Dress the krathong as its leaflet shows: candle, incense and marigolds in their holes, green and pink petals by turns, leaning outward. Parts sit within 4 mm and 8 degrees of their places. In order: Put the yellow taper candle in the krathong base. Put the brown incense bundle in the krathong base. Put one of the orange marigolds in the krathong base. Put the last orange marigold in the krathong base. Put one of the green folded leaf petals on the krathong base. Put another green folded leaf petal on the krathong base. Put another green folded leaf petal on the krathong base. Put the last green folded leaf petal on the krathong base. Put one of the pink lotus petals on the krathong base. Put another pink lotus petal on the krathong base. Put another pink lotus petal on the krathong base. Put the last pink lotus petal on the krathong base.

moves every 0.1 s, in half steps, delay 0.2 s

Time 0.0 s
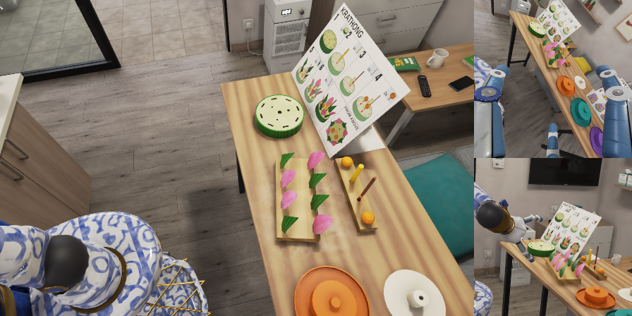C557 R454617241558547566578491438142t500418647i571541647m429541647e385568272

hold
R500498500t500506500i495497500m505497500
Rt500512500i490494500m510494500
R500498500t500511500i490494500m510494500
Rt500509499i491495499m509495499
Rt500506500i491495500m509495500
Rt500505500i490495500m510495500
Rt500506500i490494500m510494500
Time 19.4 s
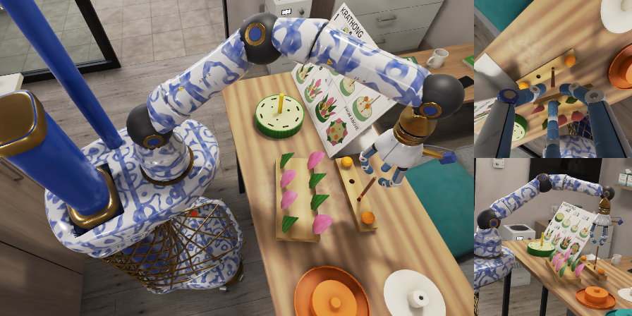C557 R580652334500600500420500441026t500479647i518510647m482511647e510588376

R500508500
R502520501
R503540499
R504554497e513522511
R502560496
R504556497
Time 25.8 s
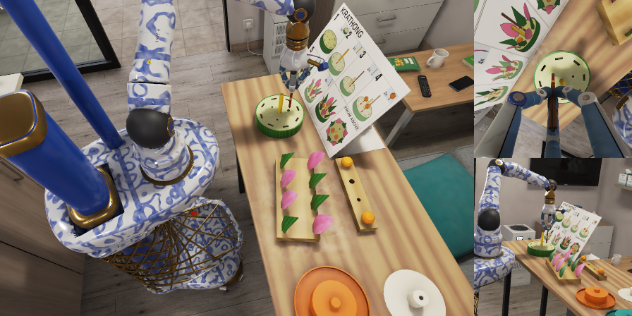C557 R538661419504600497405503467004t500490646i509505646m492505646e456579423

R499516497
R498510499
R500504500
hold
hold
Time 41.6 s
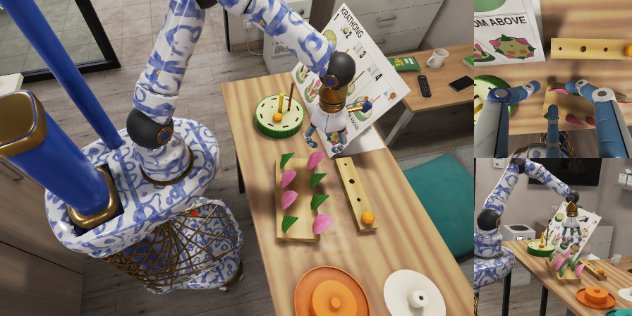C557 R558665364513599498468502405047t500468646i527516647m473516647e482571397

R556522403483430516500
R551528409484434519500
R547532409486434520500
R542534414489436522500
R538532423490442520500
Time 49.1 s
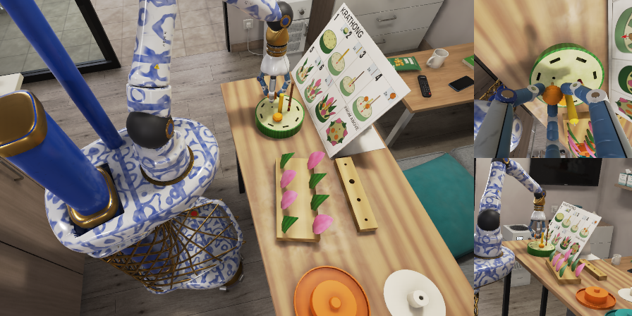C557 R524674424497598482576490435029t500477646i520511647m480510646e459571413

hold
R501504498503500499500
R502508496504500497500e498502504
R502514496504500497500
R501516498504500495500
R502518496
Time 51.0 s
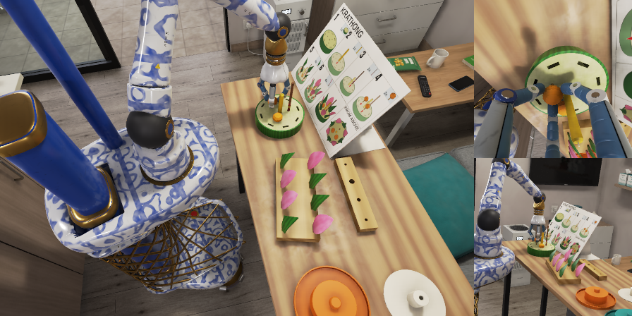C557 R525680423500599486575491435029t500477646i520511647m480511646e460572414

R500518500
R499512497
hold
hold
hold
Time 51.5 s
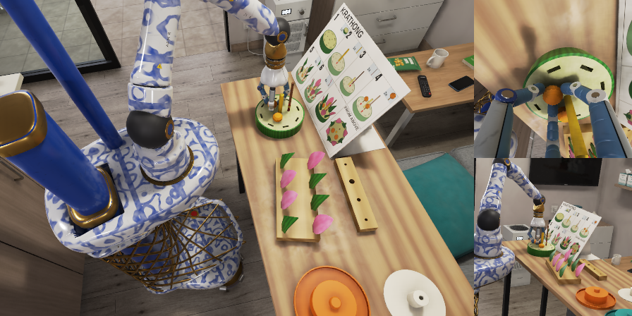C557 R525684423500599486575491435029t500477646i520511647m480511646e462573415

R502498501t500502499i498499499m501499500
Rt500499500i499500500m501500500
R500496500i501500500m499500500
Rt500498500i502501500m499501500
Rt500498500i502501500m498501500
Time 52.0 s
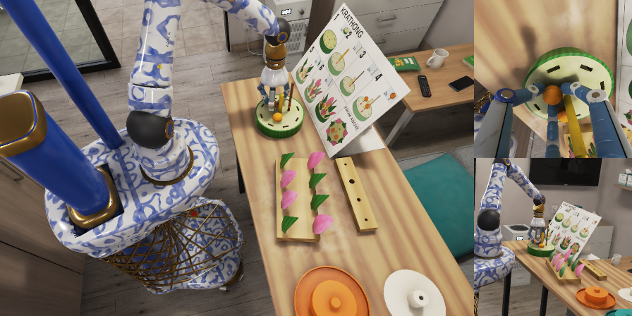C557 R525684423500599486575491435031t500476646i520512647m480511646e462573415

Rt500497500i503502500m497502500
Rt500496500i505503500m496503500
hold
Rm497502500
R500496500
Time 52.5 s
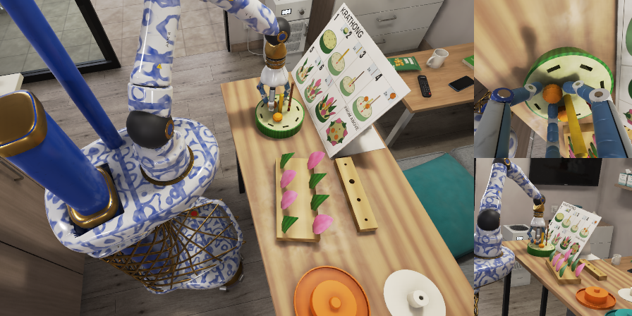C557 R525683423500599486575491435040t500472646i524514647m476514646e461573415

R500490500
R500476500
R500460500
R500436500499498502500
R500414500
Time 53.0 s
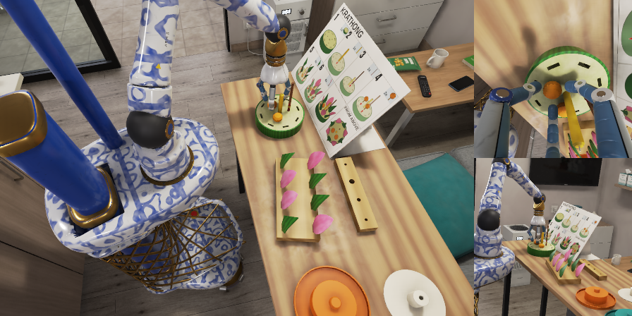C557 R525680423500599486575491435044t500471646i526515647m474515646e461572414

R502398501501496503500
R503390499500494504500
R504394487498490508500
R510408471499488511500
R518434444502482514500
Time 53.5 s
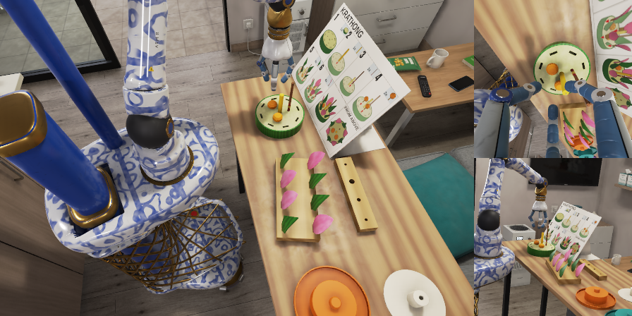C557 R525655423498599487578493438044t500471646i526515647m474515646e456564404

R527460413501474521500e528494474
R535484388502468523500e543502481
R538496376505466527500
R540500373506466529500
R538500372505466531500
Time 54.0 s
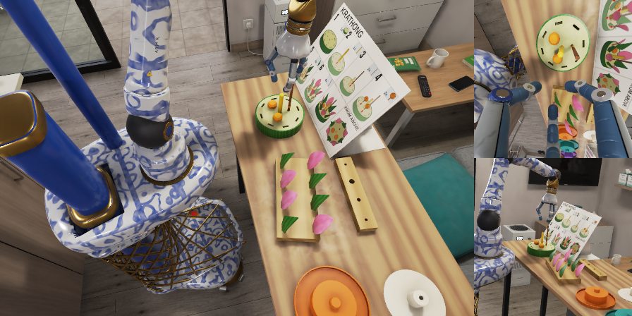C557 R530643403485598487589508456044t500471646i526515647m474515646e461561395

R537506378506466529500
R534512385507468530500
R529530405507474526500
R523552431506480521500
R511570463505486513500
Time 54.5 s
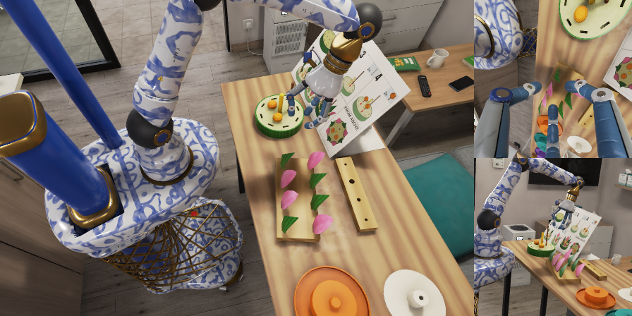C557 R539645371463592486592535485044t500471646i526515647m474515646e481567391

R503580484503492508500
R500570496501496503500e525528517
R499550502e514520516
R501526503500498500500
hold
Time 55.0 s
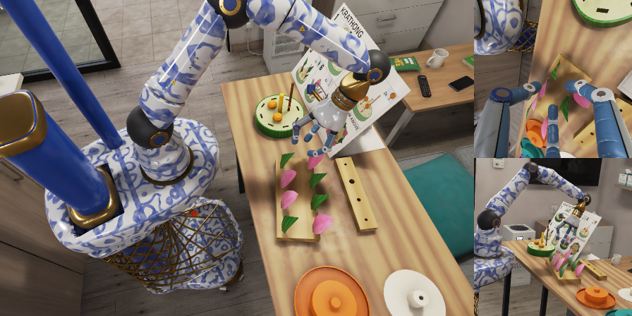C557 R541662364455588486589545494044t500471646i526515647m474515646e495577390

R500502500
hold
hold
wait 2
R496506500t500503500i497498500m503498500
R492514498t500504500i495497500m504498500
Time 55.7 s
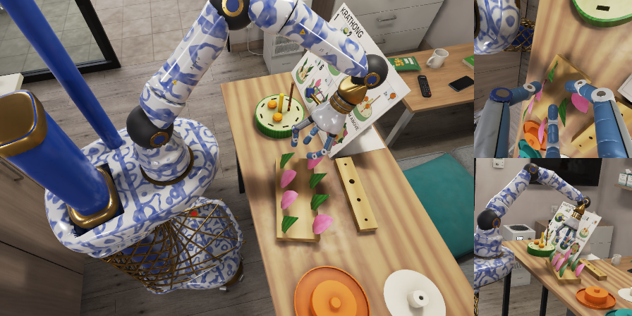C557 R541664364455588485589545495044t500471646i526515647m474515646e496578391

R485528499501500498500t500504500m504498500
R478538500t500504500i495497500m504498500
R473544500t500504500i496498500m504498500
R473544500t500501500i497499499m502499499
R473540500t500503499i495497498m504497498
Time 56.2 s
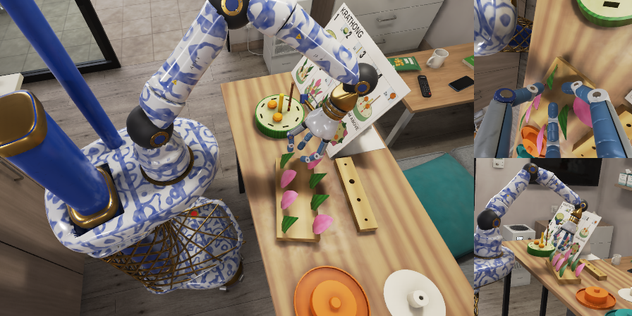C557 R537671364456589486590544495032t500476646i521512647m479513646e495578392

R475532501t500501500i499499500m501499500
R477526502t500503499i496498499m503498499
R481522502
R488516501t500499500i499500500m500500501
R493510501t500501500i499499499m501499500
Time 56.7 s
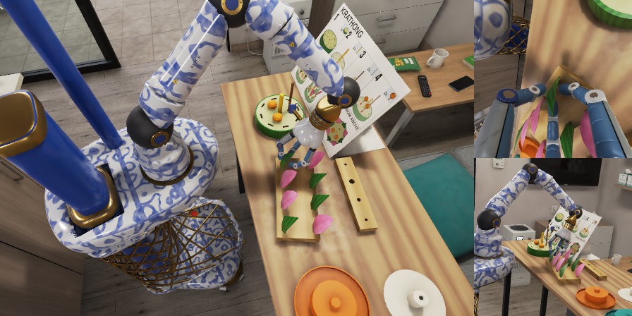C557 R531680364456589486590544495024t500479646i516509646m482510645e495578394

Rt500499501i503502501m498501501
Rm499501501
hold
hold
Rt500504500i497498500m504498500
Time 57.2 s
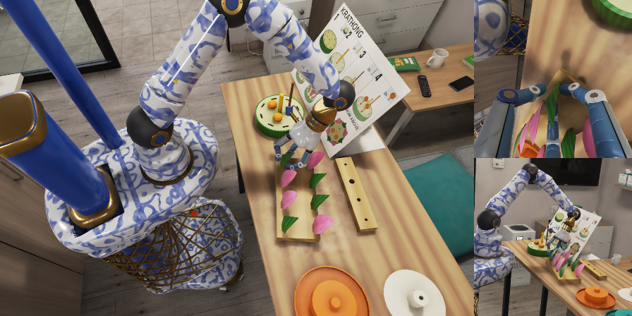C557 R530682364456589486590544495026t500479646i518511646m481511647e495579394

hold
Rt500504500m505497500
Rt500504500i496498500m504497500
Rt500504500i497498500m504497500
Rt500504500i497498500m505497499
Rt500504500i496498500m505497500
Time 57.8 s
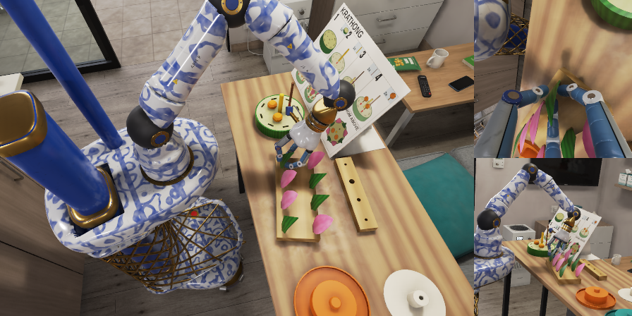C557 R530682364456589486590544495015t500484646i514508646m487508647e495579394

Rt500504500i496498500m505498500
Rt500499500i496497500m499500500
Rt500502499i498498499m503498498
Rt500506497i494496496m508494495
Rt500511495i490493493m513492492
Rt500511494i490492493m512491492
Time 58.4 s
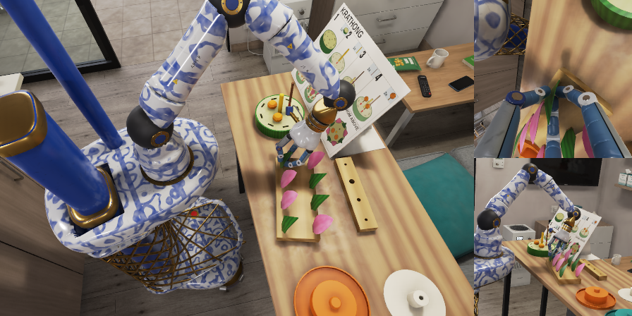C557 R530682364456589486590544495007t500487647i509506647m491506647e495579394

Rt500511494m510491493
Rm509491494
Rm508491494
Ri492492494
R498496499
R498490499
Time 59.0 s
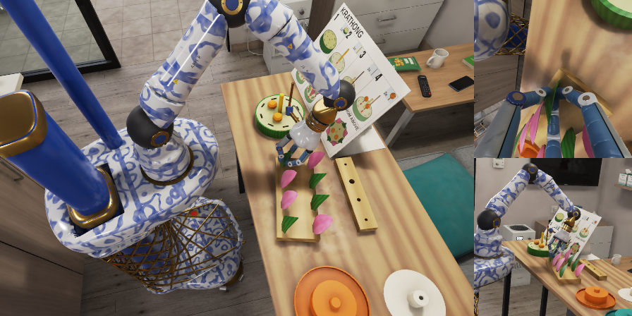C557 R530682364456589486590544495002t500489646i507506645m494505645e495579394

R500476500
R500462500
R502450505501506498500i493491494m507490494
R504444511501514498500
R506446525500530496500
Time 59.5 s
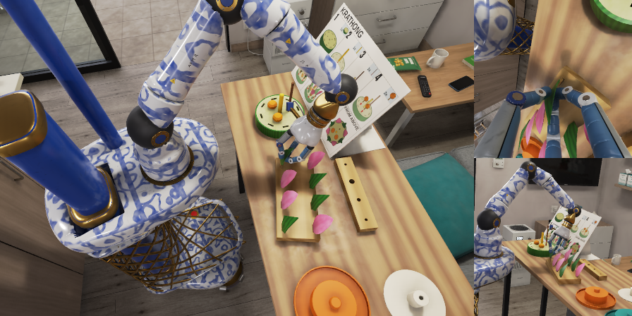C557 R530676364456589486590543495002t500489646i507505645m494505645e493576393

R507456541501550494500
R508468555501566494500e487492505
R509478563503576495500e489496508
R510486570505582498500t500512494i494492495m506490494
R510492570505582503500
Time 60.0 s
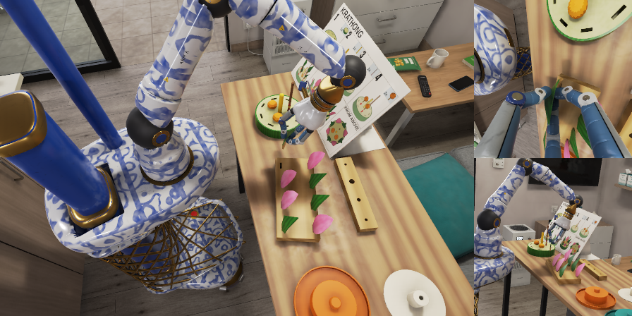C557 R532665375459591503583539460002t500488646i507505645m494504645e487571392

R511498568505580507500
R509502564508574511500
R508512553509562509500
R506522538507546508500
R504528524505528504500
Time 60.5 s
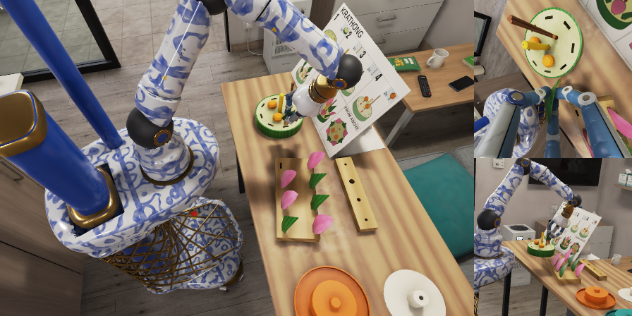C557 R534664393468589534537544418002t500488646i507505645m494504645e486571393

R501526512504514502500i495492496m505490495
R499518502
hold
R500502500
hold
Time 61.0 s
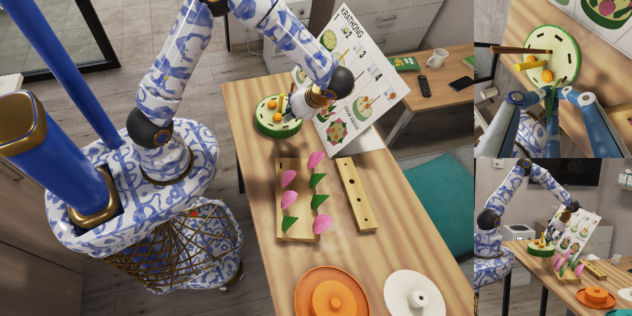C557 R535670398472587542520548415002t500488646i507505645m494504645e487572394

hold
hold
Rt500513493i496491496m504490495
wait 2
R498506499498500499500
R498512499496502498500
R498520499
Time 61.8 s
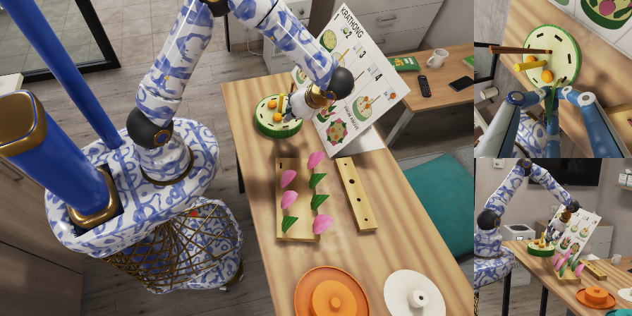C557 R535670398472587542521548415002t500488646i507504645m494504645e487573394

R498524499
R498520499498500499500e505510512
R500514500
hold
hold
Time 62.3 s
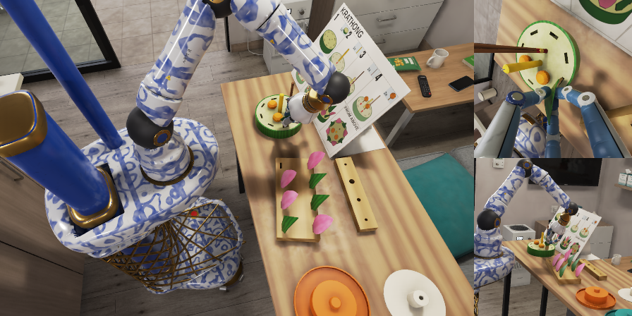C557 R535674397473588540520546413002t500488646i507504645m494504645e488574396

hold
hold
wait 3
R500508500
R500518500
R500522500t500514493i497491497m504490496
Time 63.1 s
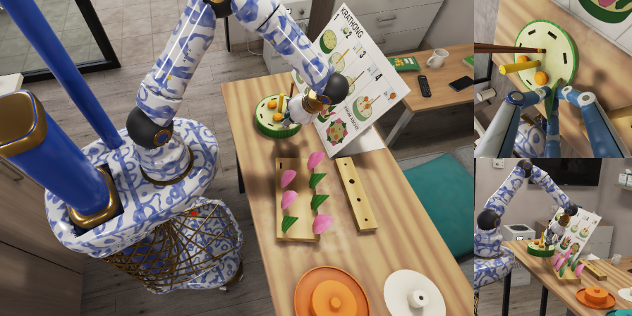C557 R535675398473588540520546413002t500488646i507504645m494504645e488575397

R498520499
R498514499
hold
hold
hold
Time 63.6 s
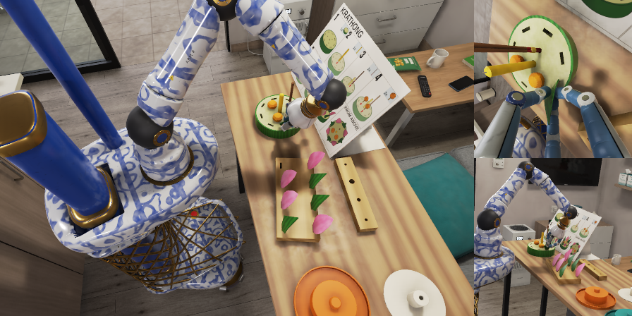C557 R535680398473588540520546413002t500488646i507504645m494504646e491577397

R500498500t500507496i498496498m502495498
Rt500501500i499500500m501500500
R500496500t500499500i501500500m499500500
Rt500499500i502501500m498501500
Rt500498499i502501499m498501499
Rt500498500i503501500m497501500
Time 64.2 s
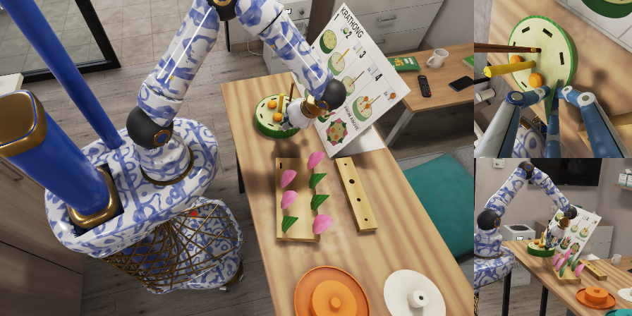C557 R535680398473588540520546413004t500486647i508505646m494505646e490577397

Rt500492500i508504501m490505501
Rt500493500i508504501m490505501
Rt500496500i507504501
hold
R501496498
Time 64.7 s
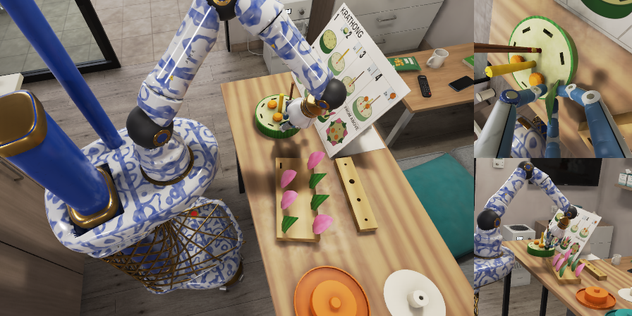C557 R535679398473588540520546413020t500479647i515508646m486509646e490576397

R503492495
R503484486
R504474478
R506460470500502500500
R508448466499504502500
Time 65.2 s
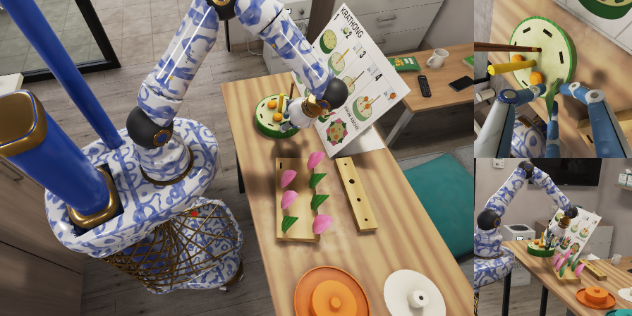C557 R535678396474588540520545413026t500479647i518511647m482510647e490576396

R512442457491514505500
R516442450483528507500
R518450440476544513500e493496501
R522464433471556515500e504508511
R526480424465566516500
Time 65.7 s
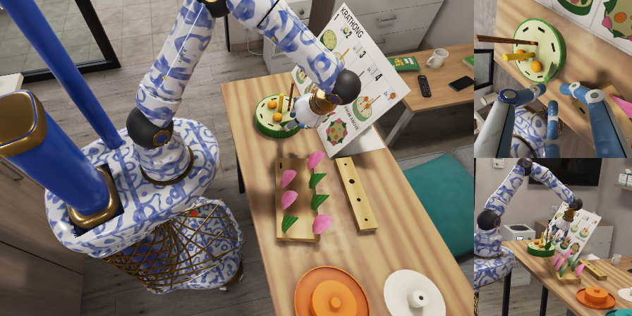C557 R538665386476589537509541409026t500479647i518511647m482510647e487571392

R527490417463570515500
R527496413463574515500
R528500411465576516500
R531504410466576519500
R531508410466576519500
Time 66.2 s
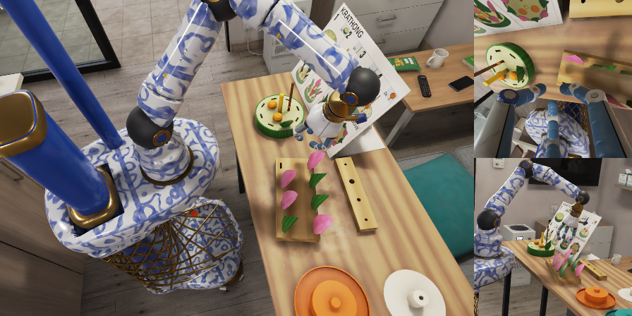C557 R544659365481595523451511413026t500479647i518511647m482510647e491575394

R529516414465574521500
R526522419468570520500e569576478
R527528422468566520500
R525528430470560516500
R519524443474548512500
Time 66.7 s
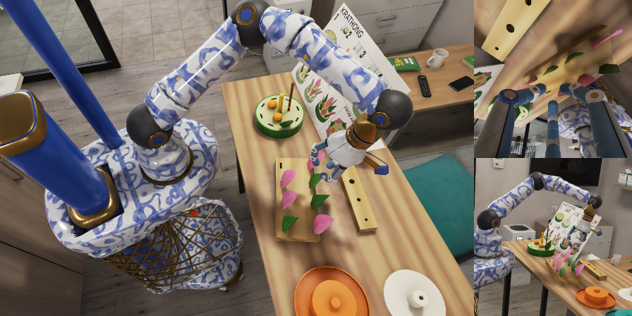C557 R551662343473596509409478465026t500479647i518511647m482510647e508591390

R512516461483532507500
R505508480489518504500
R502502492
hold
hold
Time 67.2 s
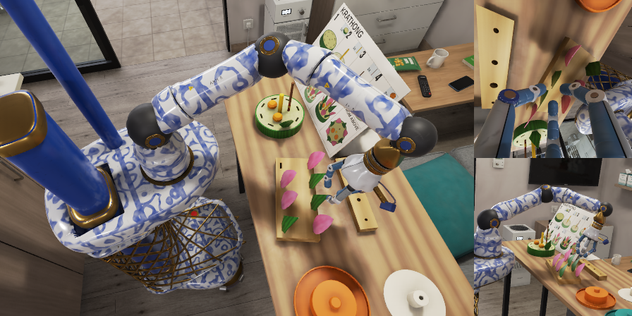C557 R556667330465594503406465506026t500479647i518511647m482510647e517603383

hold
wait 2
R495508502
R489516504
R480528504500498500500
R473538505499496497500
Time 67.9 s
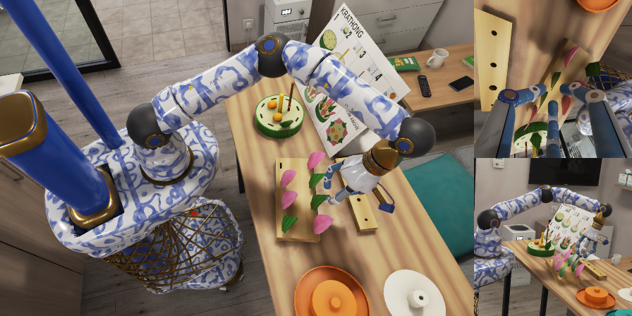C557 R555668330466594502406466506026t500479647i518511647m482510647e517604383

R471542504
R474536503
R479532501
R486528502
R491520500
